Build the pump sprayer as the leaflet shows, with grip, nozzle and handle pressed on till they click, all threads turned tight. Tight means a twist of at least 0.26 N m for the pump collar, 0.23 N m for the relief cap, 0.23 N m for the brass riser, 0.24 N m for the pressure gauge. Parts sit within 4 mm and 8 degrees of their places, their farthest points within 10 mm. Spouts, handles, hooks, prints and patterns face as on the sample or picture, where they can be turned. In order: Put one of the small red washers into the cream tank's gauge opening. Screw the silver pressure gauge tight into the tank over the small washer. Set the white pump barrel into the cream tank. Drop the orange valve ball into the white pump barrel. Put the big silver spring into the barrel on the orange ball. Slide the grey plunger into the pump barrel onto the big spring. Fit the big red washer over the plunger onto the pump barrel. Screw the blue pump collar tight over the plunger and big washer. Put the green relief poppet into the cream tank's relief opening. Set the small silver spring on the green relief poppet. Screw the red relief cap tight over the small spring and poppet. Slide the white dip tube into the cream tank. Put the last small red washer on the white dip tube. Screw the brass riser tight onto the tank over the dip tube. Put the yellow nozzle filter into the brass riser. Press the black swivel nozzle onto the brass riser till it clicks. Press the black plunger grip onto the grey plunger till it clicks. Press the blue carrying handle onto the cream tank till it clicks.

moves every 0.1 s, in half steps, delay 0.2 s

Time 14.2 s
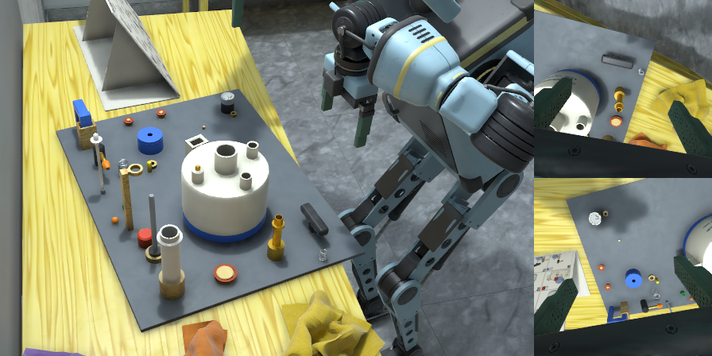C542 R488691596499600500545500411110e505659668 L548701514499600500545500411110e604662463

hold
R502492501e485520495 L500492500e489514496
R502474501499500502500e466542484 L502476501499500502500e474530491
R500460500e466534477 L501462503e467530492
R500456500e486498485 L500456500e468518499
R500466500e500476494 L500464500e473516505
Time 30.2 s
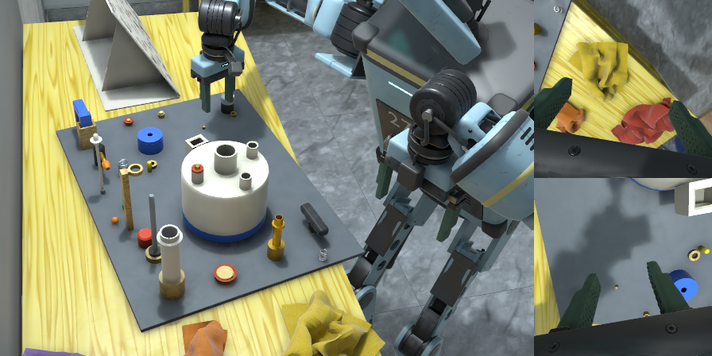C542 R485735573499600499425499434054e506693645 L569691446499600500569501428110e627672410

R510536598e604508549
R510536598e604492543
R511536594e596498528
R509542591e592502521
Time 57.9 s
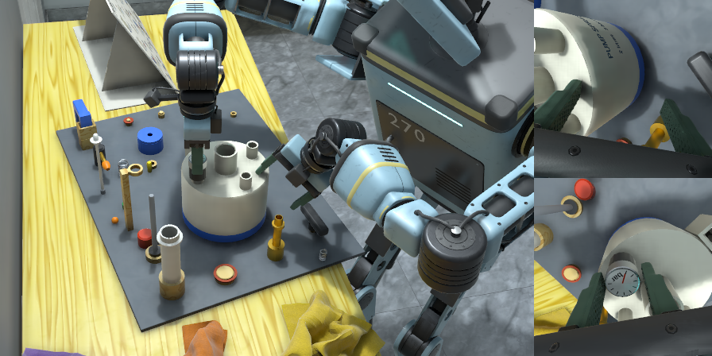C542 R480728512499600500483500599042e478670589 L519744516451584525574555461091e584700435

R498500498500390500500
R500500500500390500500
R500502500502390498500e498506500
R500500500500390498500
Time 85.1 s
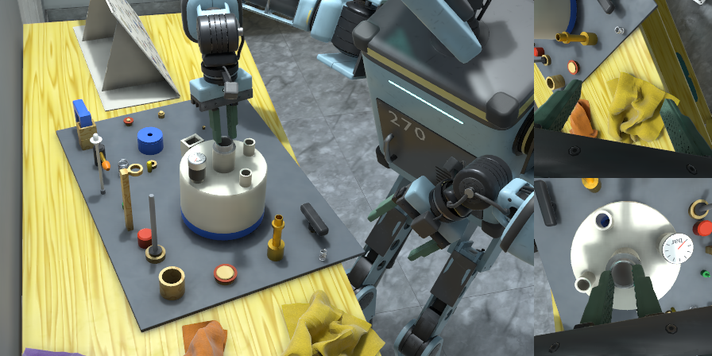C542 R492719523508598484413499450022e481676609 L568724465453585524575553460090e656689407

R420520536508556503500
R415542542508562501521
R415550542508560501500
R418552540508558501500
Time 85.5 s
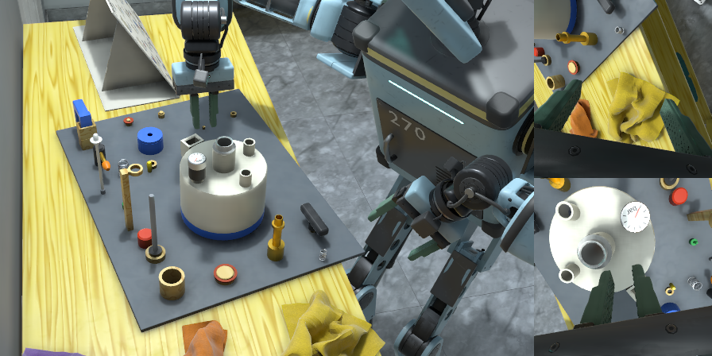C542 R480718529503599486402500479022e483677613 L568724465453585524575553460090e656689407

R420556538508558501500
R422558536506556501500e501508506
R424560539506556499500
R424560537506554499500
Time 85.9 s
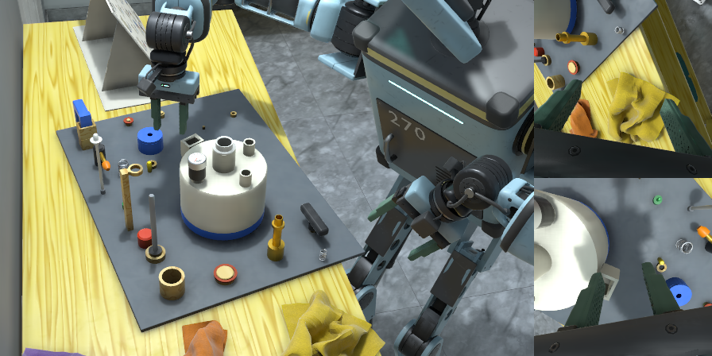C542 R461729537498600492403500524043e484682616 L568724465453585524575553460090e656689407

R428564535506552499500
R434568534506548499500
R441572528504544496500
R456566522502532498500
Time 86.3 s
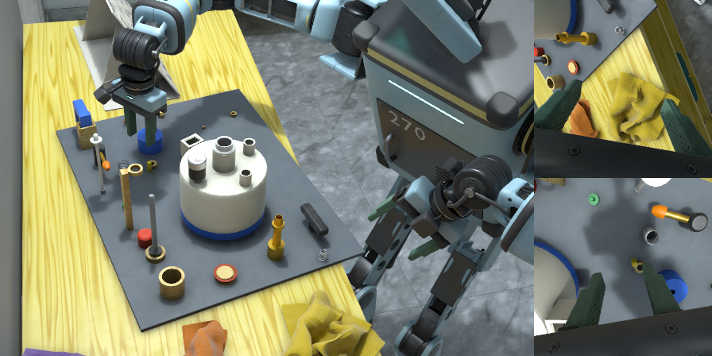C542 R444743546498600498421500562043e483684615 L568724465453585524575553460090e656689407

R477554512502518500500
R491534505500508500500
R498514500
hold
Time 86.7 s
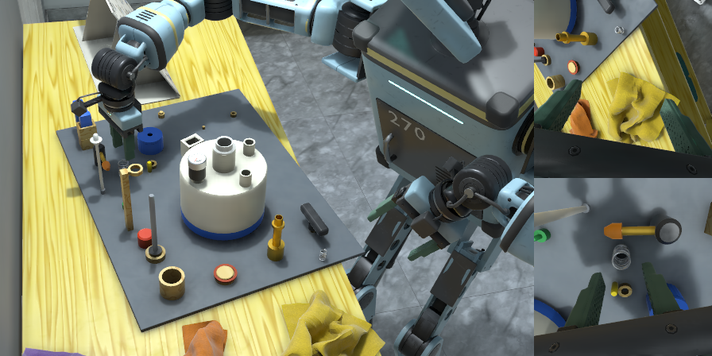C542 R435757550500600500439500579043e481688611 L568724465453585524575553460090e656689407

hold
hold
R500514496500498502500
R499530492
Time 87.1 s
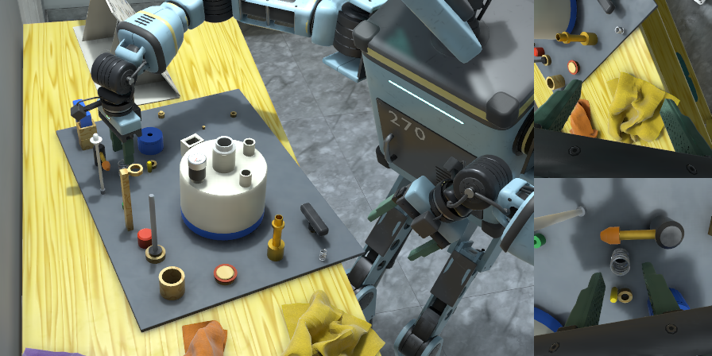C542 R434759550500600500440500580043e481688610 L568724465453585524575553460090e656689407

R501534494
R500526498
R500514502e498496496
hold
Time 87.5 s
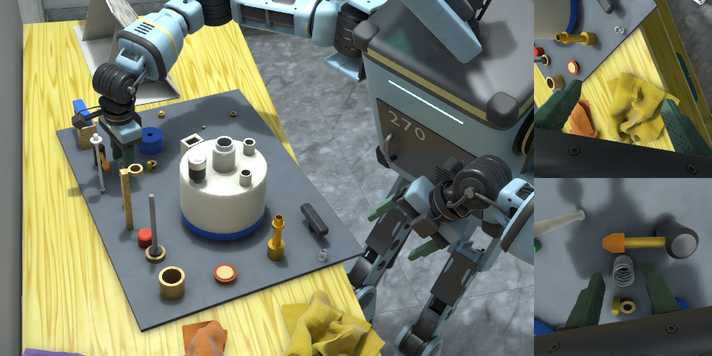C542 R434765549499600500439500579043e481690609 L568724465453585524575553460090e656689407

hold
R500500500500500500478
hold
hold
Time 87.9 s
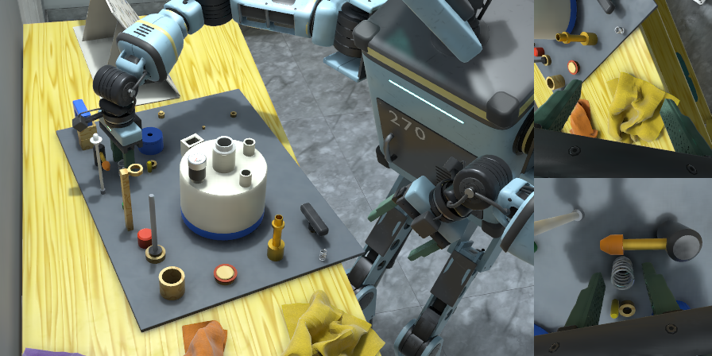C542 R434766549499600500439500579043e480689608 L568724465453585524575553460090e656689407

hold
hold
R500500500500500500495
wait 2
R500494500
R500484498
R504460496
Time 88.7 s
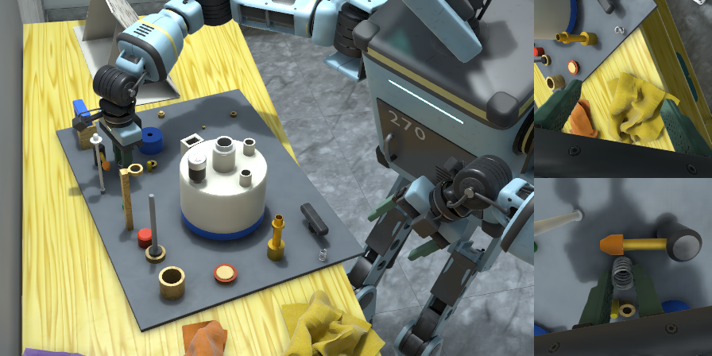C542 R434766549499600500439500579024e480689609 L568724465453585524575553460090e656689407

R513438495
R525420488
R538414482500498500500
R551416477
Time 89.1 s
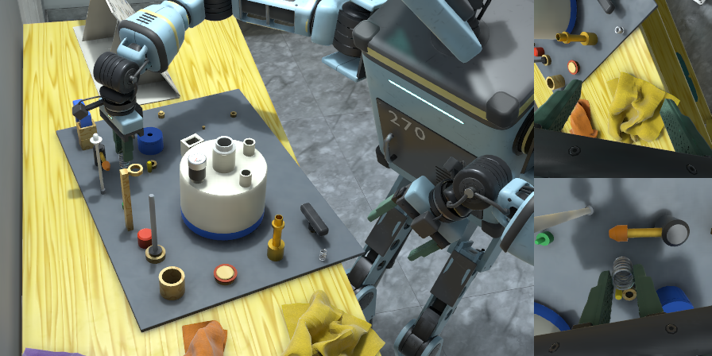C542 R436755549499600500439500580024e481687610 L568724465453585524575553460090e656689407

R559424474
R565428470
R570432467500498498500
R572438467e497474492
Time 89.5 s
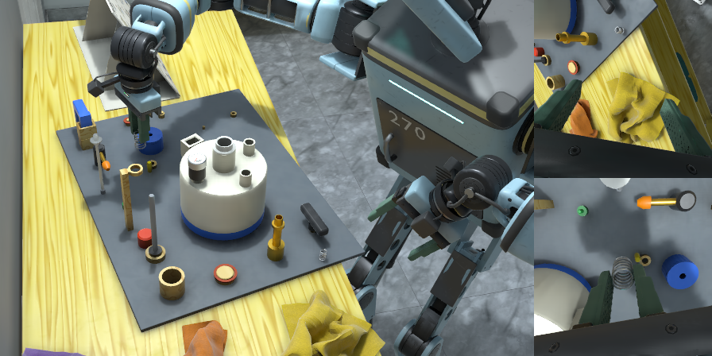C542 R448737543498600500439499579024e483683614 L568724465453585524575553460090e656689407

R574442465500498498500
R576444465
R580446464500498498500
R580450464
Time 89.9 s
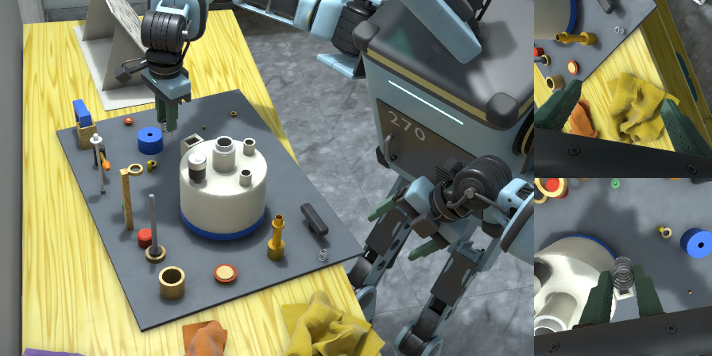C542 R464723536499600500438500578024e482678612 L568724465453585524575553460090e656689406

R582454462500498500500
R582464462500498500500e494468459
R578480464e496468463
R555504475e495488471
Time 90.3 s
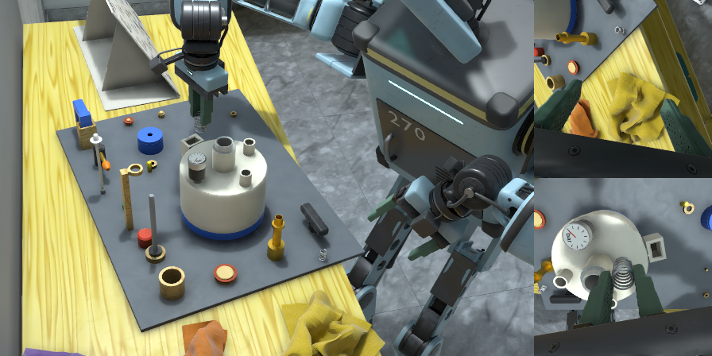C542 R482713528498600500436499577024e481673606 L568724465453585524575553460090e656689406

R525524488e495506487
R508520497
R502510500
hold
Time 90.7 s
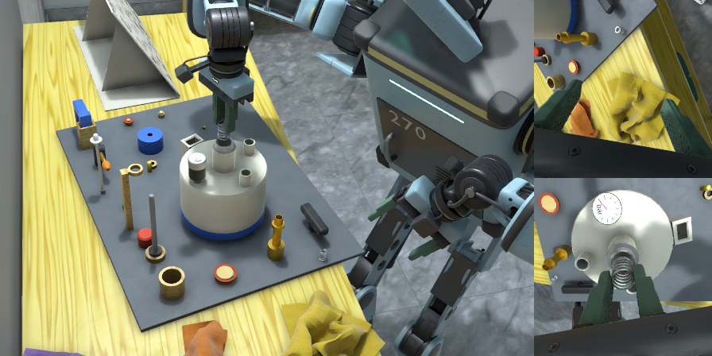C542 R492714524499600500436499577024e480670600 L568724465453585524575553460090e656688407

R500500500500498500500
R498500500
hold
hold
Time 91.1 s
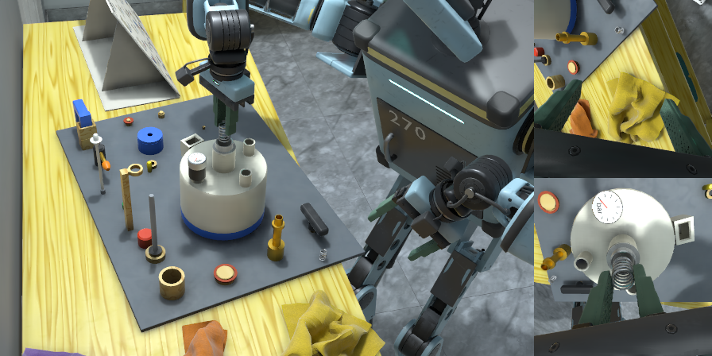C542 R492715524499600500436499577024e480670600 L568724465453585524575553460090e656688407

R500504500
R500508500
R500510500
R500510500
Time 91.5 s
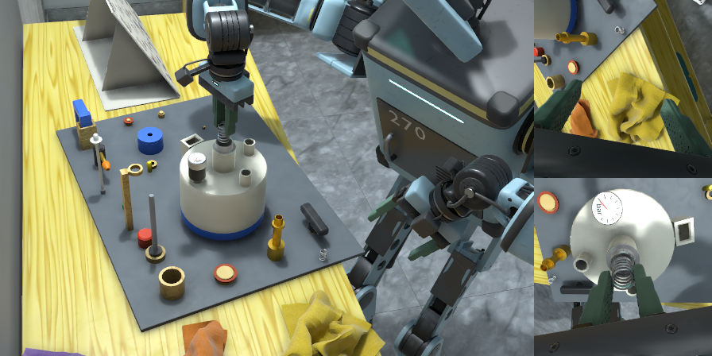C542 R492715524499600500436499577024e480670600 L568724465453585524575553460090e656688407

R500510500
R500510502
R500510502
R500510500
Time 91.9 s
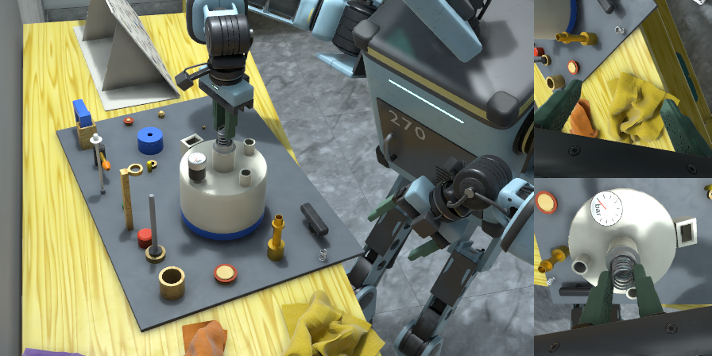C542 R492717524499600500436499577024e480671600 L568724465453585524575553460090e656688407

R500510498
R500510500
R500510500
R500512500
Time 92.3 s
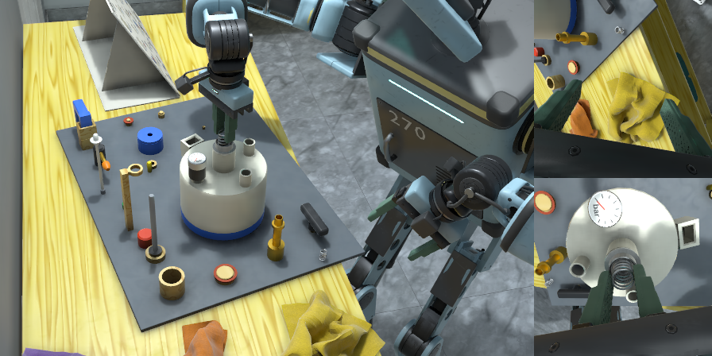C542 R492720524499600500436500577024e479672600 L568724465453585524575553460090e656688407

R500512500
R500510500
hold
hold
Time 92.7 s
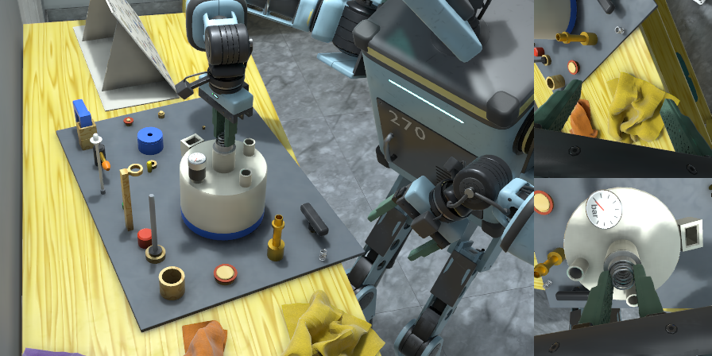C542 R492722524499600500436499577024e479673600 L568724465453585524575553460090e656688407

hold
R500500500500500500510
R500500500500500498508
hold
hold
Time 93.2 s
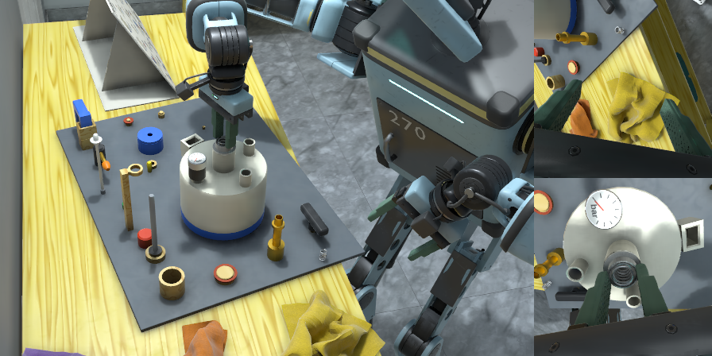C542 R492723524499600500436500577034e479673600 L568724465453585524575553460090e656688407

R500490500
R500472500
R491460491
R473460473
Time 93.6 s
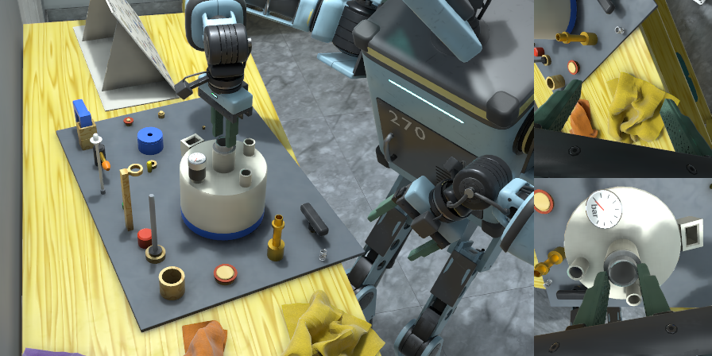C542 R492721524500600500436500577032e479673600 L568724465453585524575553460090e656688407

R456474453e496480461
R442490438
R436504433500500502496
R436512433
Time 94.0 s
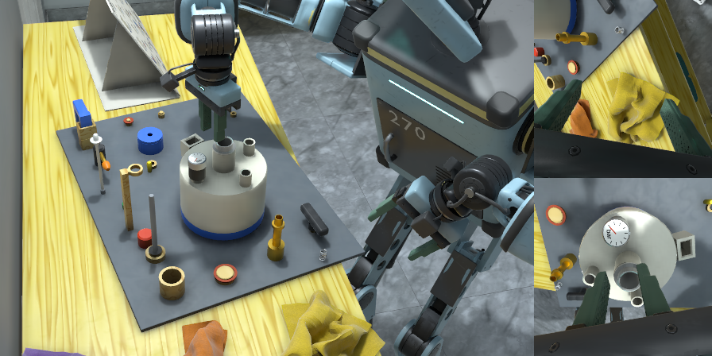C542 R485714516500600500436500577032e479670595 L568724465453585524575553460090e656689407

R436516433
R434518433
R438524437e502506436
R444532440e505508434
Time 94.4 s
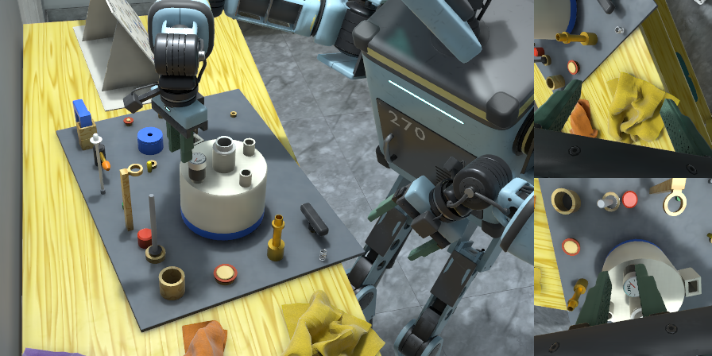C542 R471716501500600500436500576028e478670580 L568724465453585524575553460090e656689407

R456538453
R475538473
R489526491
R496512500
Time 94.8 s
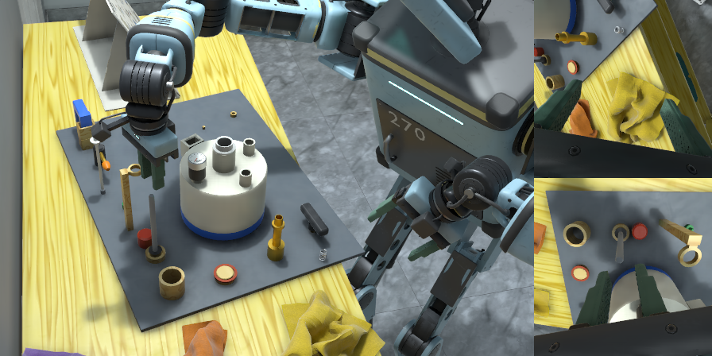C542 R461723490500600500436500576028e478672566 L568724465453585524575553460090e656689406

hold
hold
hold
R504514496
R507526495
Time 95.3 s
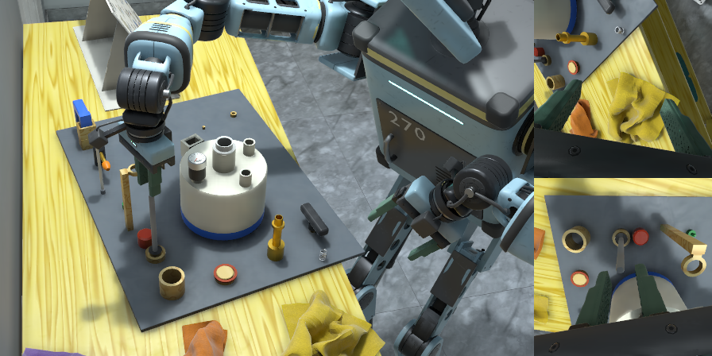C542 R460725489500600500436500576028e478674565 L568724465453585524575553460090e656689406

R504536496
R502540498
R500534500
R500522500
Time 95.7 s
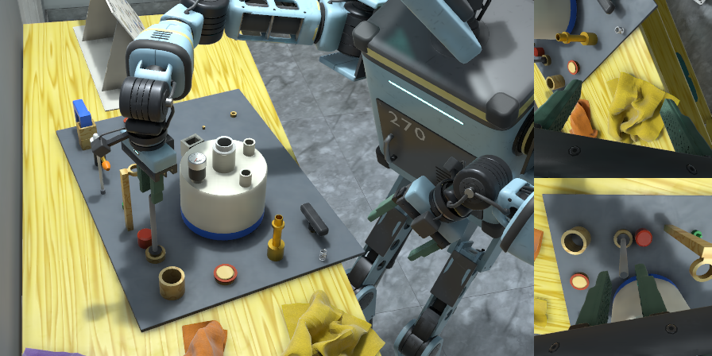C542 R461730489500600500436500576028e478676565 L568724465453585524575553460090e656689406

R500510500
hold
hold
R500500500498500500472
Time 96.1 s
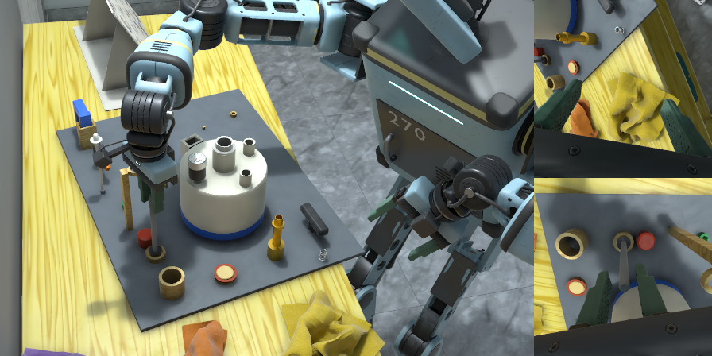C542 R461736489500600500436500577028e478678565 L568724465453585524575553460090e656689406

hold
hold
hold
hold
